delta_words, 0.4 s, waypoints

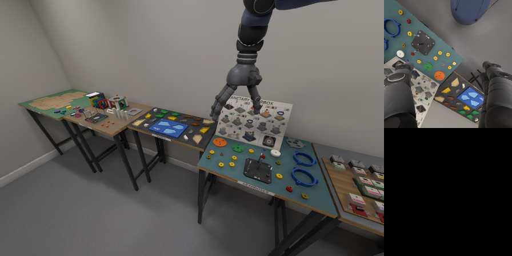R 173 251 484, 0 100 0, -98 0 -18, 152, tips 0 -92 177, 15 90 178, -15 90 178. Base. Camera 614, 0 56 83, 100 0 0

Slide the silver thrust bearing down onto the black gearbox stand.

R tipaway 0t500500500 B457565607
